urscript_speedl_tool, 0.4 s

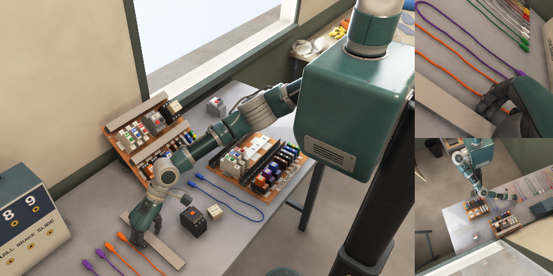R -200 871 552, -2 100 -1, -67 -2 -74, 40, tips 15 19 124, 24 73 125, 6 74 125, -10 40 66, -21 39 59. Base. Camera 883, -2 65 76, 100 3 0

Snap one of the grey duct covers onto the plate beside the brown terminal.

speedl(in_tool([0.000, 0.000, 0.002, 0.00, 0.00, 0.00]), a=5)
rq_move(160)
set_thumb([0.000, 0.007, 0.000])
set_index([0.000, -0.008, 0.000])
set_middle([0.000, -0.008, 0.000])
set_ring([0.000, 0.000, 0.000])
set_little([0.000, 0.000, 0.000])
set_base([0.000, 0.000, 0.000])
